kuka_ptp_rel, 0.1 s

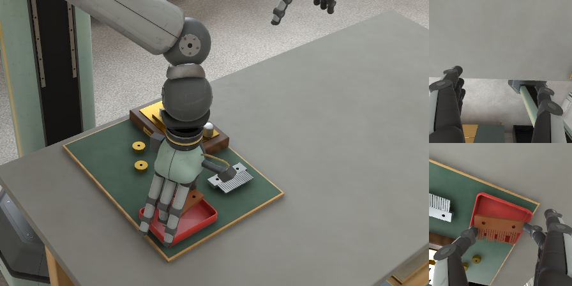R joints 104 6 -130 69 -58 27 -143, 631 -87 57, -1 0 -100, 47 -88 -1, 75, tips 0 -48 145, 23 83 143, 0 45 147, -23 85 143. L joints -11 115 8 128 -72 17 -135, 375 416 178, 0 0 -100, 0 -100 0, 126, tips 0 76 145, 23 -74 147, 0 -74 147, -23 -74 147. Torso joints 685. Base. Camera 1219 -528 830, -57 50 -65, 59 80 8

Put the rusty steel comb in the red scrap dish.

R: PTP_REL {A1 -0.64, A2 -0.51, A3 -0.58, A4 -0.84, A5 0.50, A6 0.21, A7 -1.16}
R: GRIP(60.6)
L: PTP_REL {A1 -0.12, A2 0.05, A3 0.06, A4 -0.05, A5 0.05, A6 0.01, A7 0.01}
